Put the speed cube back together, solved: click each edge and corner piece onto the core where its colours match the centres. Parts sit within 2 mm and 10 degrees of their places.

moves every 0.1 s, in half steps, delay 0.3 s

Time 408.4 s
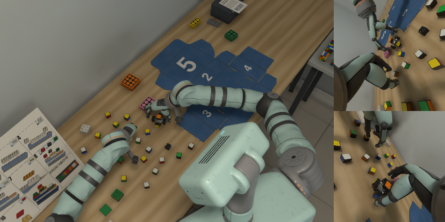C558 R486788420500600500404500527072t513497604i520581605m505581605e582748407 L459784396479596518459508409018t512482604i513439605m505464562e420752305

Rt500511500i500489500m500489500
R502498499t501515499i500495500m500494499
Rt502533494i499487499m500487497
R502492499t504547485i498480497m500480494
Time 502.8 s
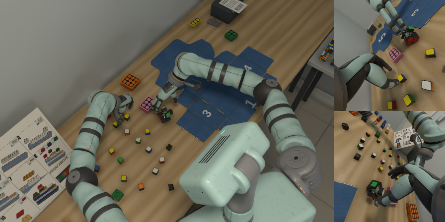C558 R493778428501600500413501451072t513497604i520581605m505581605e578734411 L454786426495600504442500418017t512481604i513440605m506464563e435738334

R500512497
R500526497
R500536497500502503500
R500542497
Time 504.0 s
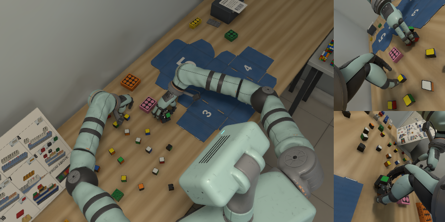C558 R492792428499600500413499451054t513505605i520571605m505572605e577742409 L454785426495600504442500418017t512481604i513440605m506464563e435738334

R500484497t504547485i498477495m499478493
R500468497t505551480i498473494m499475491
R502452499499502498500t506551479i498472493m499473491
R502446499496508498500
R503458500493522498500
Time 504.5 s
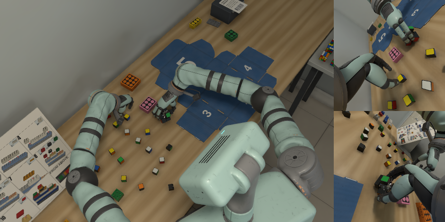C558 R492791428500600500413499451051t512507605i520570605m505570605e577742409 L454786426495600503442500418017t512481604i513440605m506464563e435738334

R506476501487536497500t505550480m499474492
R507488505483546495500t504545484i497476495m499477493
R508494506481550495500t504539489i497479497m499480495
R508496506479548496500t503534492i498482498m500483496e521490504
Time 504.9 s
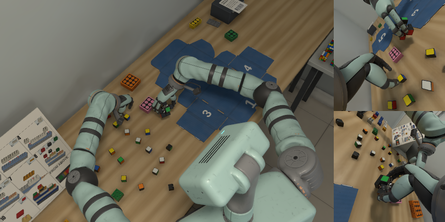C558 R493782428501600497409499459050t513508605i521570605m505570605e579737411 L454785426495600504442500418017t512481604i513440605m506464563e435738334

R509496505477548501500t503531493i499483498m500484496
R509496505476548502500t502529494m500485497
R511494507473546504500t502531493m499484496
R515496509468542508500t504543486i498476495m499478493
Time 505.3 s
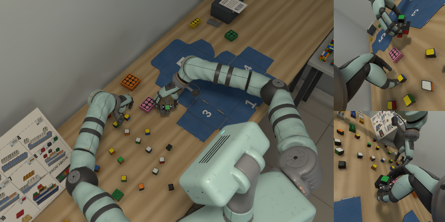C558 R494780429500598482400499494050t513508605i520570605m505570605e584734412 L454786426495600504442500418017t512481604i513440605m506464563e435738334

R516496510465536511500t505549481i498472494m499474492
R517496512460524514500t505551480i498471493m500474491
R516496513457512517500t505551479
R513498510466502515500m499474491
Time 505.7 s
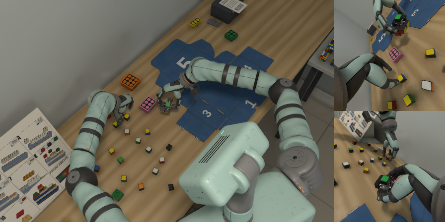C558 R496780431487592463405499530050t513507605i520570605m505570605e591734411 L454785426495600504442500418017t512481604i513440605m506464563e435739334

R508498506476494512500t505548482i497474494m498476492
R504496502485494507500t505543486i497477495m498478494
Rt504539489i497480496m499481495
Rt503535492i498482497m499483496
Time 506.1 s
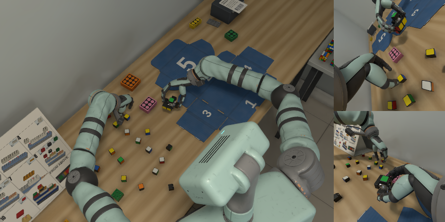C558 R499779433473575440409500541050t512507605i521569605m507570605e593741410 L454786426495600503442500418017t512481604i513440605m506464563e435739334

Rt503532492i498483497m500484496
R497500497t503531494m500485497 L500498497
R482512497499502498500t503532493 L499510496
R465524498t504543487i498477496m499479494 L497524497501498502500
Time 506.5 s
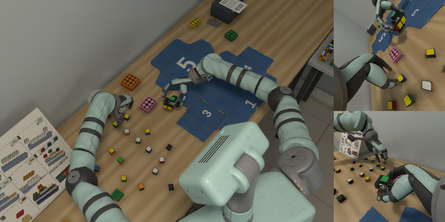C558 R499779433472570434408500538050t513507605i520570605m505570605e591742409 L454785426495600504442500418017t512481604i513440605m506464563e435739334

R462524498497502500500t505551481i498473494m499475492 L497536497
R469520497497504500500t505551479 L499540496t500497500i500502500
R480512498t505552479i498472493m499475491 L499528496t500495500i500504500
R492502496 L501516494
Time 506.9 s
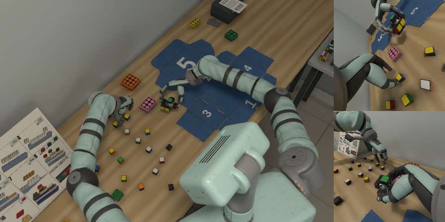C558 R495782433472570434408501539051t513507604i520569605m506570605e586744409 L454788426494600504443500418017t512481604i513440605m506464563e435740334

Rt505550481i497473494m499475492 L502508496t500495500i500504500
R500496497t505546484i497476495m499478493 Lt500496500i500504500
Rt504541488i498479496m500480495 Lt500496500i500504500
Rt504537491i499481497m500483496 Lt500496500i500504500
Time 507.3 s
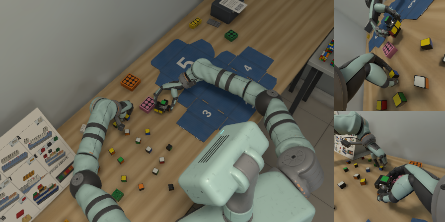C558 R490786433472569433409501540050t512507604i521569605m505569605e581746408 L454796426494600504443500418012t512478604i513442605m506464563e437744333

Rt503535492i499482497m500484496 Lt500499500i500501500
Rt503533493i499483498 L500496497t501495498i501505498m500500499
Rt502532493m500485496 Lt501491497i502509497m500500497
Rt503540489i498480496m500481495 Lt501490497i502510497
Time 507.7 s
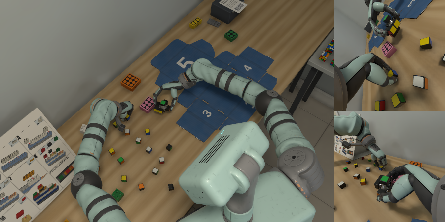C558 R490786433471569433409501540050t513507605i520569605m505570605e581746408 L454796426494600504443500418007t513474605i513445605m506464563e437744334

Rt504548483i498475495m499477493 Lt501490497m500500497
Rt505551480i498473493m499475491 Lm500500497
Rt505551479i498472493m499474491
L501494494m500500497
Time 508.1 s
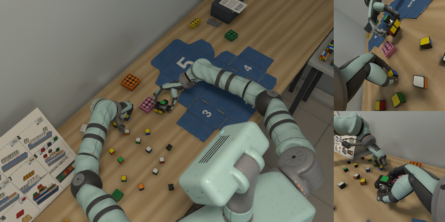C558 R490786433471569433409501541051t513507604i520570605m506570605e581746408 L454796426494600504443500418005t513473604i514447605m506464560e437744334

Rt505550480i497473493m499475491
Rt505547483i497475495m499477493
Rt504543487i498477496m500479494 Lm500500498
Rt503539489i499480496m500482495
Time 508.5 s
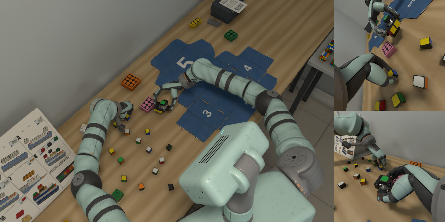C558 R490786433471569433409501541050t513507604i520569605m505569605e581746408 L454796426494600504443500418005t513473604i514447605m506463557e437744333

Rt502534492i499482497m500484496 L503492497502502499500
Rt502532493i499483497 L506482495503504500500m500499498
Rm500485496 L512470493508510504500
Rt503536491i499481497m500483496 L522458489515520509500
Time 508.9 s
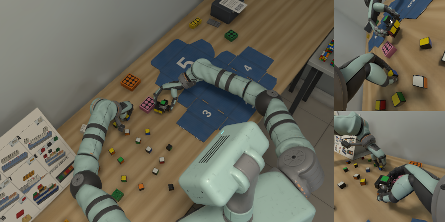C558 R490786433471569433409501541050t513507604i520570605m505570605e581746408 L454796426494600504443500418005t513473604i514447605m506463555e437744333

Rt504544487i498477496m500479494 L531458485520530512500
Rt505550481i498474494m499476492 L540470483522538518500
Rt505551479i498473493m499475491 L545482482524544519500
Ri498472493 L546488481525544518500e496510488
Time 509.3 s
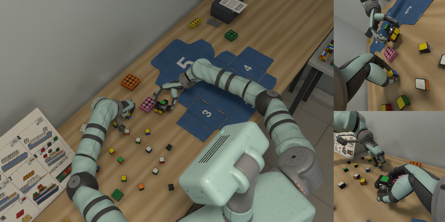C558 R490786433471569433409501541051t513507604i520569605m505570605e581746408 L456791425491599511436503423006t513473604i514447605m506462553e434743331

Rt505551480 L545492482528544516500
Rt505549481i497474494m499475492 L543496480530544514500
Rt505545485i497476495m499478493 L543498480530544512500
Rt504539489i497480496m499481495 L542500482530544509500
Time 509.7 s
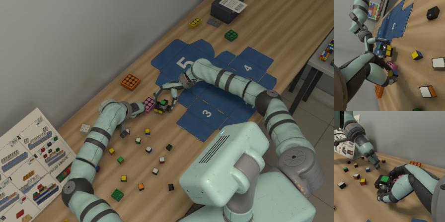C558 R490786433471569433409501541050t512507604i521569605m506570605e581746408 L466786422484593533415504448006t513473604i514447605m506462553e431744328

Rt504535492i498482497m499483496 L542504482532544505500
Rt504532493i498484497m499485496 L541506484534544503500
Rt503530494i499484498m499486497 L540508483534544501500
L540512483532544498500
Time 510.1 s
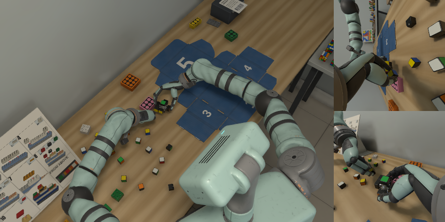C558 R490786433471569433409501541050t512507604i520569605m506570605e581746408 L475786419491581558402504480006t513473604i514447605m506462553e431751323

Rt503541488i498478496m499480494 L537518485530542496500
Rt505550481i498473494m499476492 L534524488530538496500
Rt505551479i498472493m499475491 L527528489524530498500
Rt506553477i497470492m499472490 L516532492514518501500
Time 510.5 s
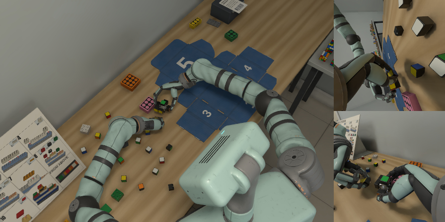C558 R490786433471569433409501541051t513507604i520570605m505570605e581746408 L485788417514564575401504515006t513473604i514447605m506462553e435761320

L506530492507508502500t501495499i500505499
Rt505552479m500473491 L501522489t499500500i500501500
Rt503548482i500472494m501475492 L498512488t500501500i500499500
Rt501543486i500476495m502478494 L496504493t500502500i500498500
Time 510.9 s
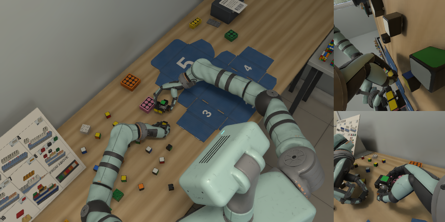C558 R490786433471569433409501541050t513507604i520569605m504569605e581746408 L492794415533551580407501537006t513473604i514447605m506462553e442769319

Rt500538490i500479496m501481495 L496492493t500502500i500498500
Rt501534492i499481497m500483496 L496478488t500503500i500497500
Rt501530494i499483497m499484496 L495464484496496501500t500506500i500496500m500501503
Rt502528495i498485498m499486497 L492456481490488503500m500501506
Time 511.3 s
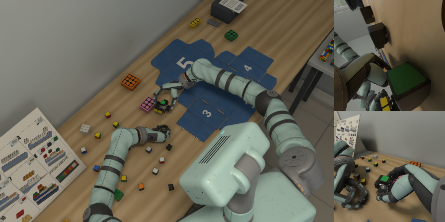C558 R490786433471569433409501541050t514507605i520569605m505569605e581746408 L491798414533550580408500538008t512475604i513445605m506462553e443771318

Rt502532494i498483498m499484497 L491460479483478504500m500502506
Rt504543488i498478496m499479494 L491470479474468506500t500502500m500500505
Rt506552480i498472493m499474491 L491478479467462507500i499499500m500500504
Rt506554477i497471492m499473490 L490482482464458503500
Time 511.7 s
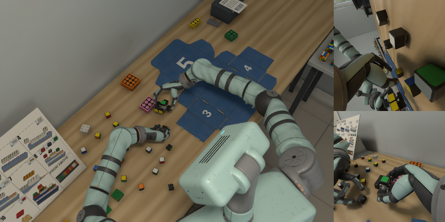C558 R490786433471569433409501541051t512506604i520569605m505569605e581746408 L490791411529554579406500534015t512480604i513441605m506463556e437768315

L490484482464458501500
L490486482465458498500
Rt506552479 L489486483463458496500
Rt505548483i499474494m501476492 L489486483464458493500
